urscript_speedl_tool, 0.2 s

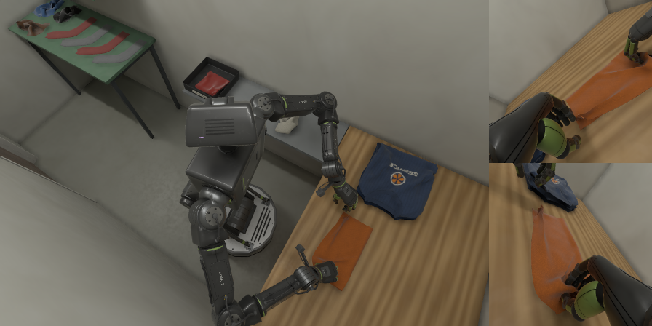R 285 1144 39, 8 100 1, 97 -8 21, 15, tips 16 35 121, 21 63 123, 4 67 124, -13 66 122, -28 68 109. L 384 1073 294, 5 100 -8, -75 9 66, 25, tips 15 -27 124, 21 -67 125, 4 -67 125, -12 -67 122, -28 -68 109. Base. Camera 1170, -4 90 43, 100 4 0

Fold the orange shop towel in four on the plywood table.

speedl(in_tool([-0.010, -0.009, -0.004, -0.02, -0.03, 0.31]), a=5) # right
rq_move(201) # right
set_thumb([-0.001, -0.015, 0.006]) # right
set_index([0.000, 0.004, 0.006]) # right
set_middle([0.000, -0.007, 0.005]) # right
set_ring([0.000, -0.005, 0.000]) # right
set_little([-0.003, -0.011, 0.000]) # right
speedl(in_tool([0.000, 0.000, 0.000, 0.00, 0.00, 0.00]), a=5) # left
rq_move(190) # left
set_thumb([0.000, 0.000, 0.000]) # left
set_index([0.000, 0.000, 0.000]) # left
set_middle([0.000, 0.000, 0.000]) # left
set_ring([0.000, 0.000, 0.000]) # left
set_little([0.000, 0.000, 0.000]) # left
set_base([0.000, 0.000, 0.00])
